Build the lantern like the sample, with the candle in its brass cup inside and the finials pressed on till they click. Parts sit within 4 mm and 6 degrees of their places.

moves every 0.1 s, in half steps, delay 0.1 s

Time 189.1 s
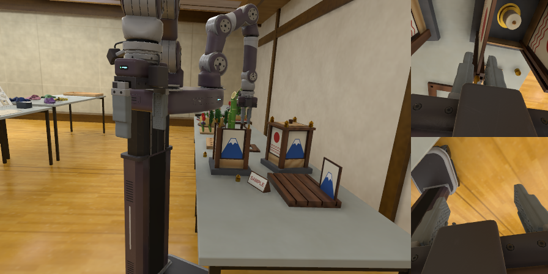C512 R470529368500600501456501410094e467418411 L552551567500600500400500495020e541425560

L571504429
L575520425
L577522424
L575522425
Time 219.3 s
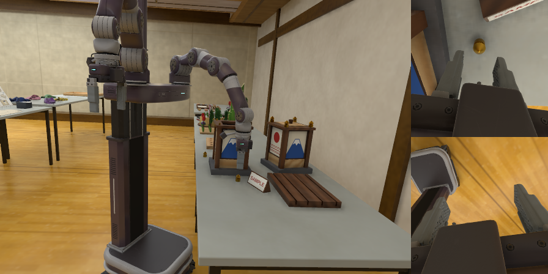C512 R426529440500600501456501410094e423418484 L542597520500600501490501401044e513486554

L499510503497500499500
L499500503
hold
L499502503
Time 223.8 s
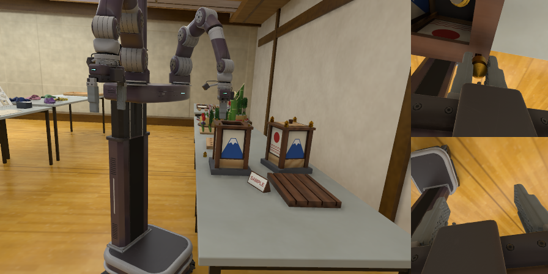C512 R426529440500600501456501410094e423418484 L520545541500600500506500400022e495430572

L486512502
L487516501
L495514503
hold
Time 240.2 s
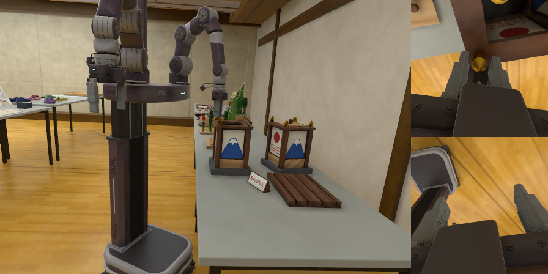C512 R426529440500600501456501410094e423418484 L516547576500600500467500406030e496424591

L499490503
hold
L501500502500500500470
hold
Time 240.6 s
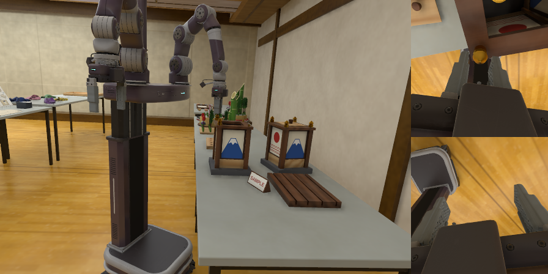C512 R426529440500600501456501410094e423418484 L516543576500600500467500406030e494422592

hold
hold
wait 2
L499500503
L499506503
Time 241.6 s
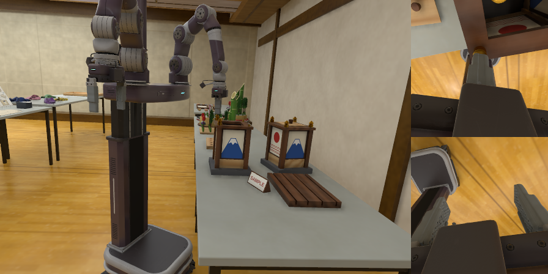C512 R426529440500600501456501410094e423418484 L516544576500600500467500406000e494422591

L500520504
hold
hold
L500492504
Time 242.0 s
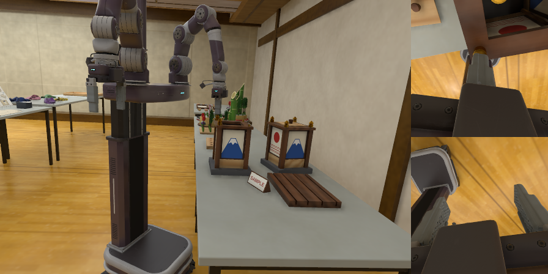C512 R426529440500600501456501410094e423418484 L516544576501600499467500406000e494422591

L500466509501500502510
L506454532500502500507
L507464563
L511498585502502499500
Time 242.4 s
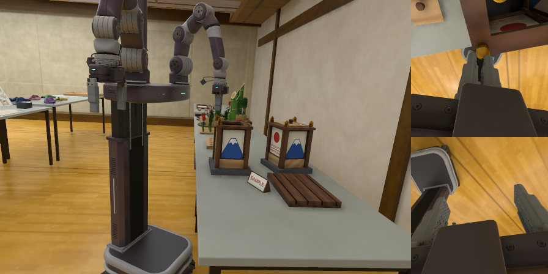C512 R426529440500600501456501410094e423418484 L516539579500600500467500406010e490419596

L514534595502502499513
L516550599
L516552599502502499506
L515550597
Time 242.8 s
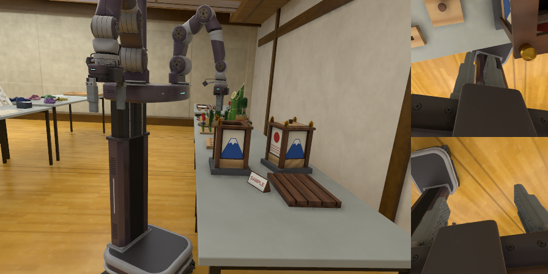C512 R426529440500600501456501410094e423418484 L519543598500600499465499406017e496421605

L514550600502502499506
L512550600502504499500
L512552600504504498505
L513550598
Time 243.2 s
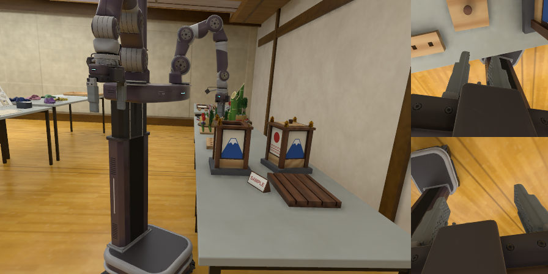C512 R426529440500600501456501410094e423418484 L522555618500600499463499407029e506429618

L511550599503502501506
L512550600
L513550598502502499504
L513550598
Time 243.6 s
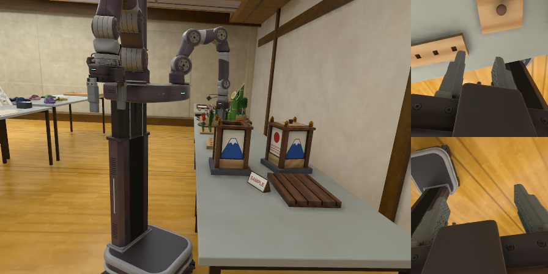C512 R426529440500600501456501410094e423418484 L525565636499600499462499408040e514440634

L513548598502502499500
L513548598502502499500
L513550598502502499500
L513550598502502499500
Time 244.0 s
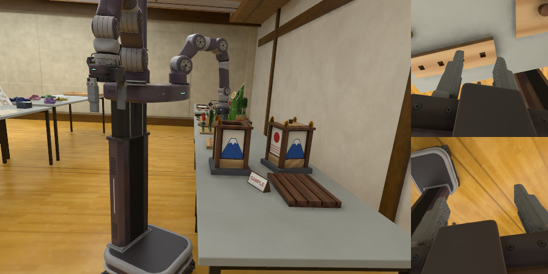C512 R426529441500600501456501410094e423418484 L528576657499600499460499408044e515452650

L513550598504502498500
L513550598504502498500
L512550596502504499500
L512550596
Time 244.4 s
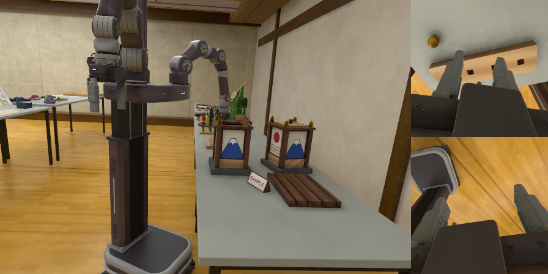C512 R426529441500600501456501410094e423418484 L532588680500600499458499409044e514466663

L512548592502502499500
L509538575
L507528557
L504514531
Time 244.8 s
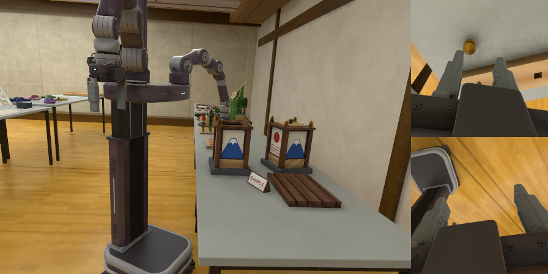C512 R426529441500600501456501410094e423418484 L534599699500600499457499410044e511482672

hold
hold
L499498498502502499500
hold
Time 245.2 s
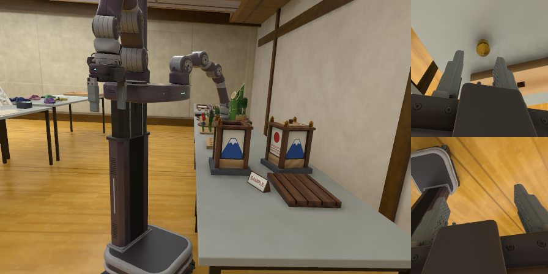C512 R426529441500600501456501410094e423418484 L535601703500600499457499410044e510486673

hold
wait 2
L499498498
L498498496
hold
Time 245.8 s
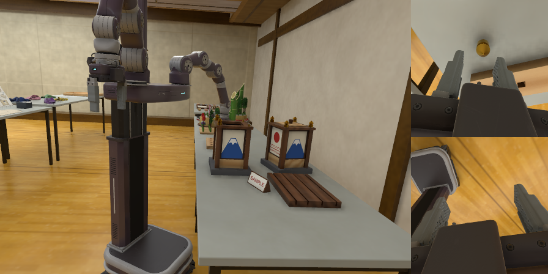C512 R426529441500600501456501410094e423418484 L535601703500600500456500410044e510485673

hold
L500498500
hold
L501508497
L505522491500498500500
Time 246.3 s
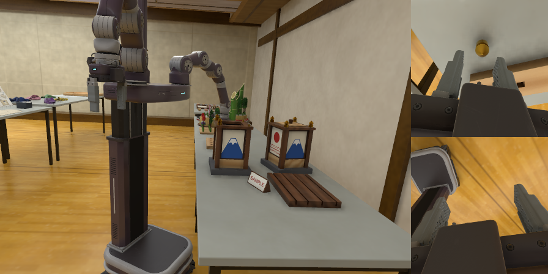C512 R426529441500600501456501410094e423418484 L535601703500600500456500410044e510485673

L504532489
L502538495
L501538497
L500532500
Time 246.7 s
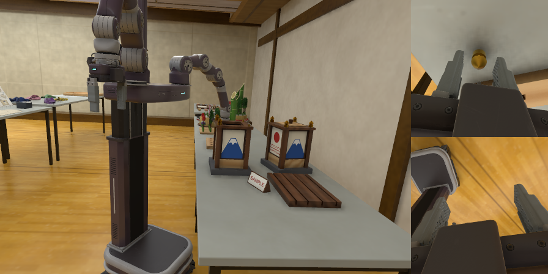C512 R426529441500600501456501410094e423418484 L536609701500600500456500410044e511492672

L500520500
hold
L500500500
hold
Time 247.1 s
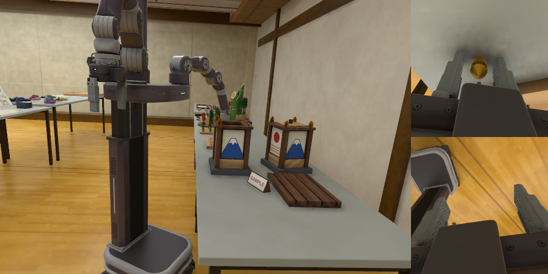C512 R426529441500600501456501410094e423418484 L536613701500600500457500410044e511497671

hold
L497498499500500500460
L497498499500500500460
L500498500500500500467
L500498500
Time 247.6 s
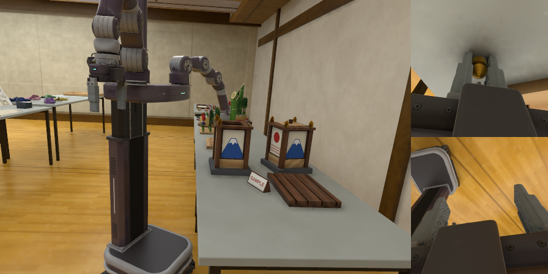C512 R426529441500600501456501410094e423418484 L536613701500600500456500410022e511497671

hold
hold
L499476498
L498454496
L500434482500504500500
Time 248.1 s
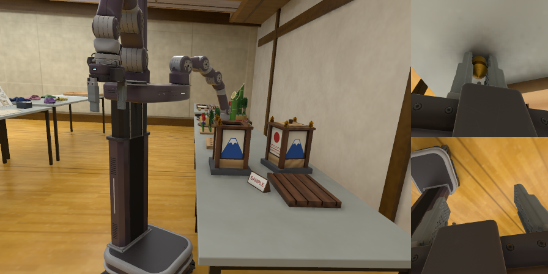C512 R426529441500600501456501410094e423418484 L536611701500600500457500410022e511495672

L503426463500510500500
L506430438498516501500
L509440416498520501500
L509448407498522501500
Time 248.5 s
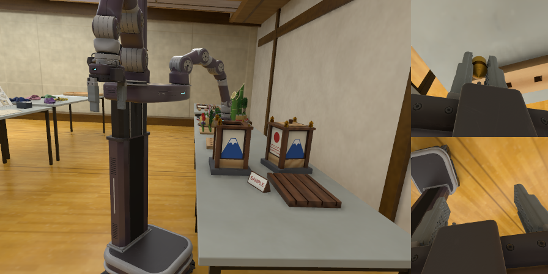C512 R426529441500600501456501410094e423418484 L537596694501600501450501413022e513478668

L510452405498524501500
L511452402498524501500
L509454403498524501500
L509454403498524501500
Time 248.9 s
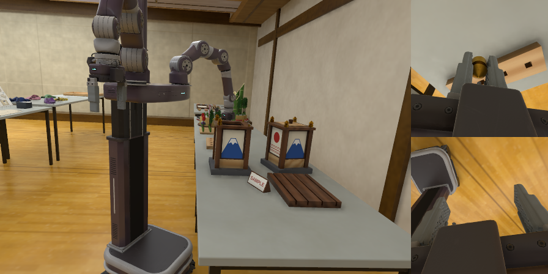C512 R426529441500600501456501410094e423418484 L539585673500600501436501423022e518463656

L509452403498524501500
L509452403498522501500
L509452403498524501500
L509452403498524501500
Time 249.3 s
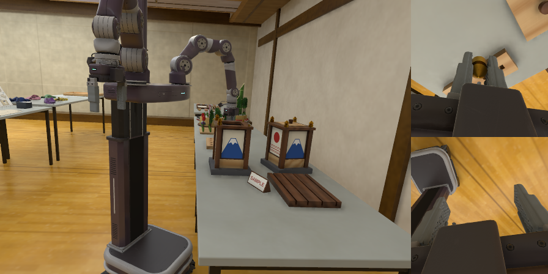C512 R426529441500600501456501410094e423418484 L542575652500600501424501435022e521452642

L512452404498524501500
L510454405498524501500
L510452405498524501500
L511452402497524499500
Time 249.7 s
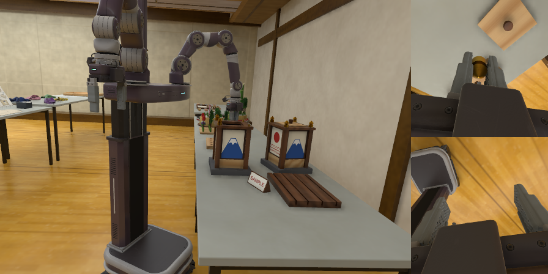C512 R426529440500600501456501410094e423418484 L544565631500600501414501450022e520442626

L510454405496524500500
L510452405496524502500
L510452405498522501500
L510452405498522501500
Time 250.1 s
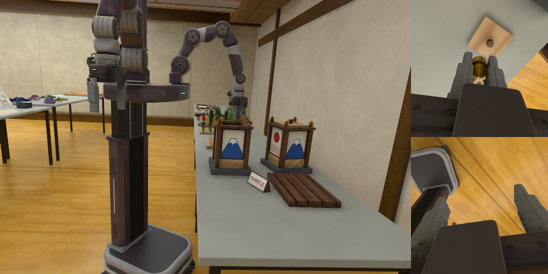C512 R426529440500600501456501410094e423418484 L547555610500600501406500466022e516434611

L509454403498524501500
L510464400498526501500
L510476400498524501500
L509488416497520499500
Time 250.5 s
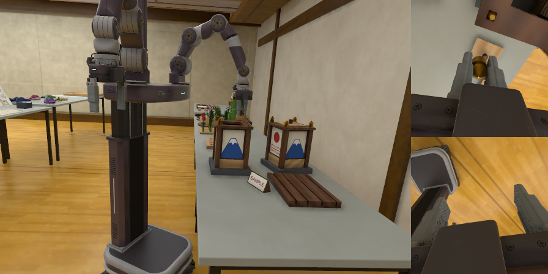C512 R426529440500600501456501410094e423418484 L549546589500600501401500483022e512430599

L507498439497516499500
L503500468498510501500
L500500491
hold
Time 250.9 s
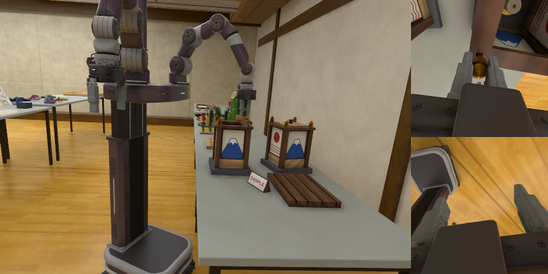C512 R426529440500600501456501410094e423418484 L551545575500600501400500495022e512432592

hold
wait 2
L499498503
L498498505
hold
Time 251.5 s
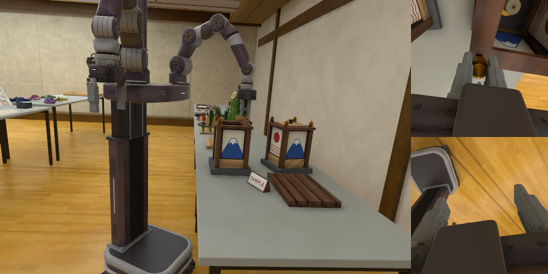C512 R426529440500600501456501410094e423418484 L551545575500600500400500495022e512432592

hold
hold
L499514507
L496526511
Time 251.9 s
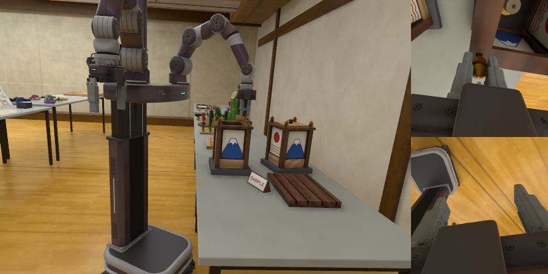C512 R426529440500600501456501410094e423418484 L551545576500600500400500495022e512432592

L497518508
L498504505
hold
hold
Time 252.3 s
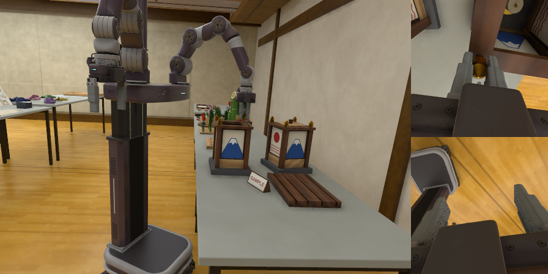C512 R426529440500600501456501410094e423418484 L550549577500600500400500495022e514434592

hold
hold
L499502503
L499504503
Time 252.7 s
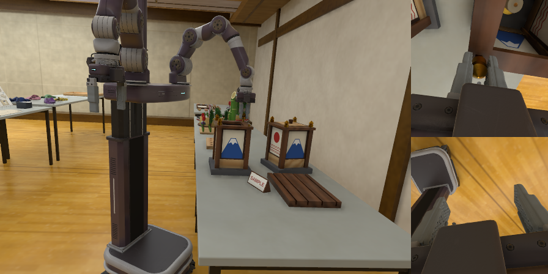C512 R426529440500600501456501410094e423418484 L550549577500600500400500495022e514434592

L499506503
L499506503
L499506503
L499506503
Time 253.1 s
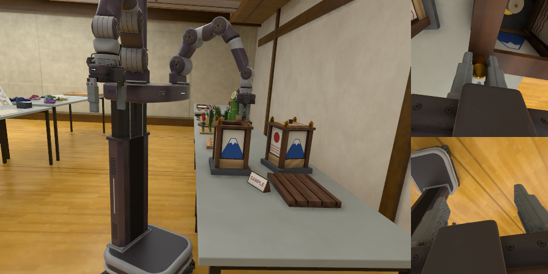C512 R426529440500600501456501410094e423418484 L550550577500600500400500495022e514435592

L499506503
L499506503
L499506503
hold
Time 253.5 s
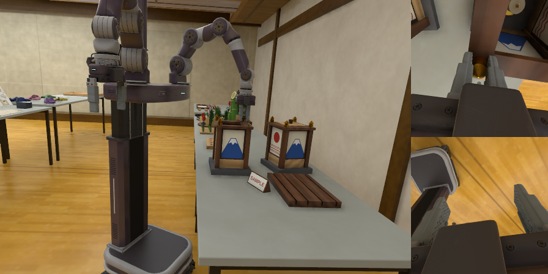C512 R426529440500600501456501410094e423418484 L551552577500600500400500495022e515436592

L499498503
hold
hold
hold
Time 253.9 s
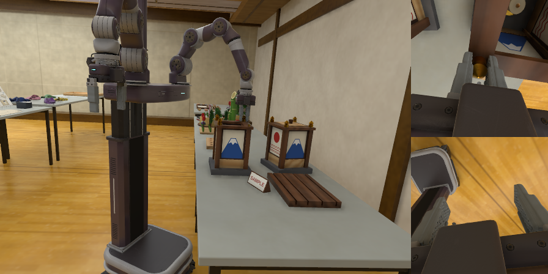C512 R426529440500600501456501410094e423418484 L551552577500600500400500495022e515436592

hold
hold
L497500504500500500510
L496500502499500498509
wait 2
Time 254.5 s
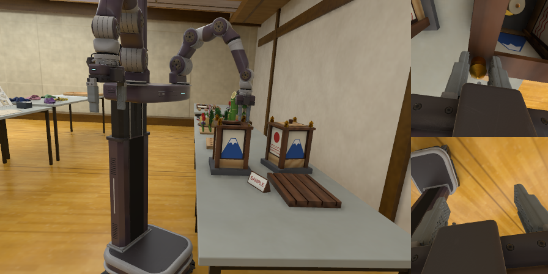C512 R426529440500600501456501410094e423418484 L550552577500600500400500495031e515436592

L501498502
L499486503
L498470505
L498462505
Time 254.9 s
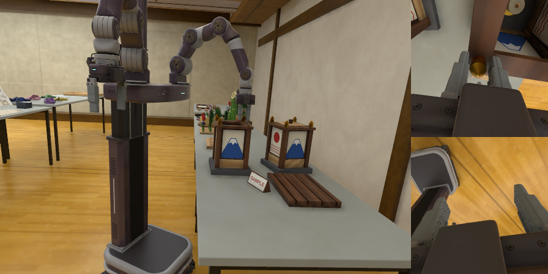C512 R426529440500600501456501410094e423418484 L550550577500600500400500495031e514435592

L495462504
L497474504
hold
hold
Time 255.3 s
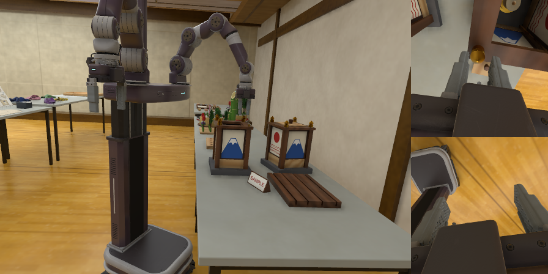C512 R426529440500600501456501410094e423418484 L550543577501600500400501495031e511431593

L499500503501500502470
hold
hold
hold
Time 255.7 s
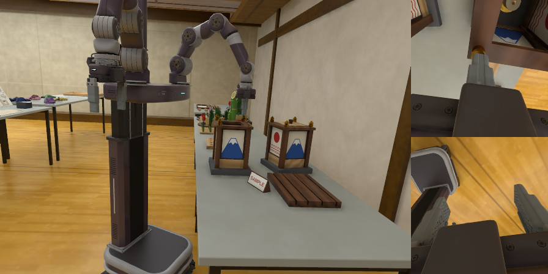C512 R426529440500600501456501410094e423418484 L550544577500600501400500495000e511431593

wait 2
L499500503
L499506503
L499510503
L499512503
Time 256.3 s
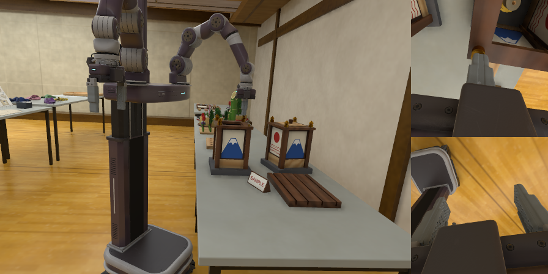C512 R426529440500600501456501410094e423418484 L550544577500600501400500495000e511431593

L497518504
L497520504
hold
hold
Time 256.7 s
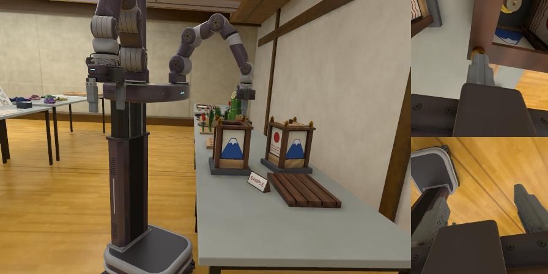C512 R425529440500600501456501410094e423418484 L550544577501600500400501495000e512432593

hold
L497494504
L495470509498500501512
L490458531
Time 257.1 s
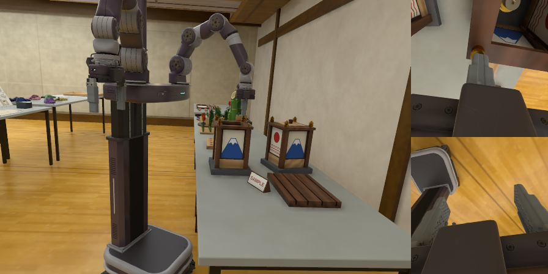C512 R426529440500600501456501410094e423418484 L550543577500600500400500495000e511431593

L478470557500498500524
L471512571
L472554573500500500510
L478578566
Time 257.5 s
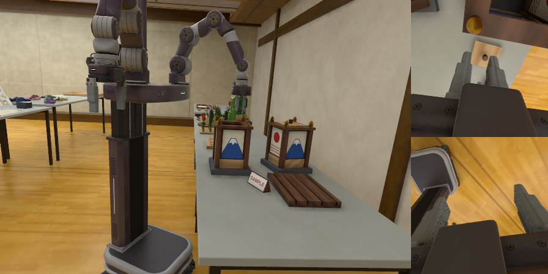C512 R426529440500600501456501410094e423418484 L545542589500600500400500494034e507426600

L482586560503500501509
L481590558
L480590556500498500503
L479588554499498498500
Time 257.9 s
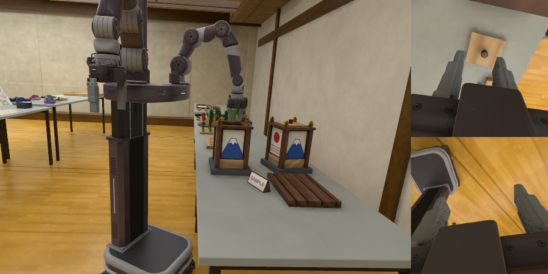C512 R426529440500600501456501410094e423418484 L541561602499600500400499494046e516437605

L478588557
L478588557
L480588556
L480588556e533582546
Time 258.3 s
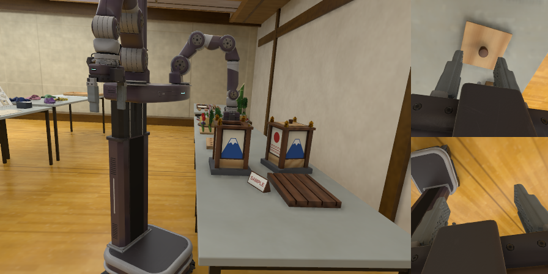C512 R426529440500600501456501410094e423418484 L536581613499600500400499493046e525452612

Re500500500 L479586554e532582549
Re500500500 L483570543e518570542
L487552533501498497500
L491528519
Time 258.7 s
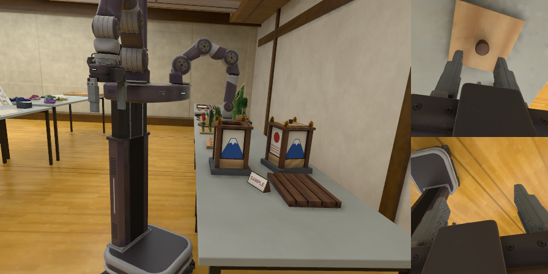C512 R426529441500600501456501410094e423418484 L533598624499600499400499493046e530469623

L496508506502500499500
hold
hold
hold
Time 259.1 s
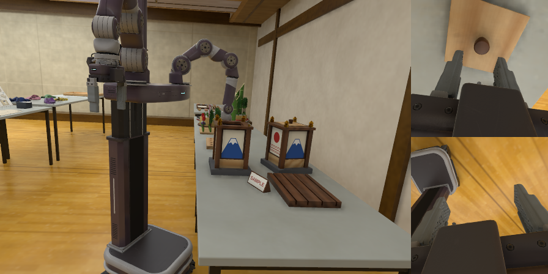C512 R426529440500600501456501410094e423418484 L532600625500600500400500493046e530473625

hold
L500516487
L499534474
L499540478
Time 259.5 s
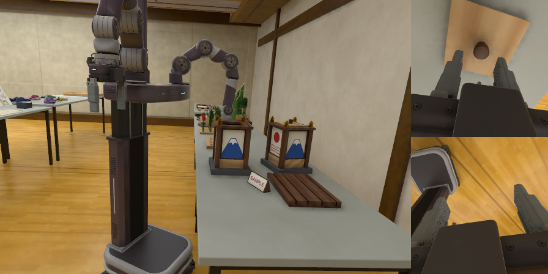C512 R426529441500600501456501410094e423418484 L532603623500600500400500493046e531474623

L498538492
L498524501
hold
hold
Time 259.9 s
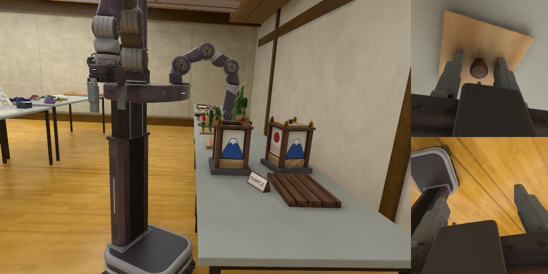C512 R426529440500600501456501410094e423418484 L532610621500600500400500493046e532482621

hold
hold
L498498501500500500460
L498498501500500500460
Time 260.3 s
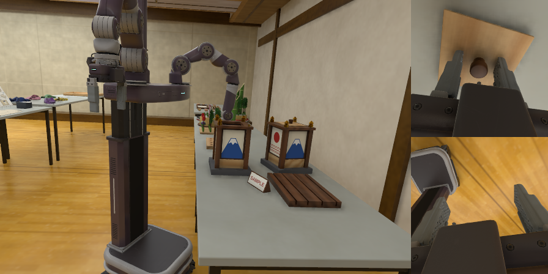C512 R426529440500600501456501410094e423418484 L532609621500600500400500493044e532482621

L498500501500500500471
hold
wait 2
L498478501
L500454500
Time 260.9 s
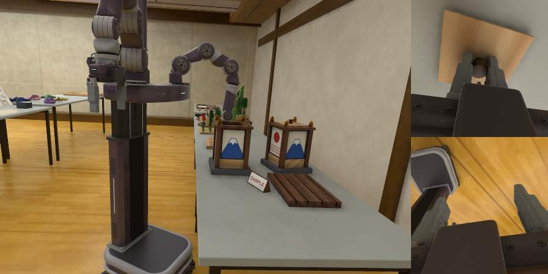C512 R426529440500600501456501410094e423418484 L532609621500600500400500493023e532482621

L498432496
L495416489
L492406479
L491402471498498501500
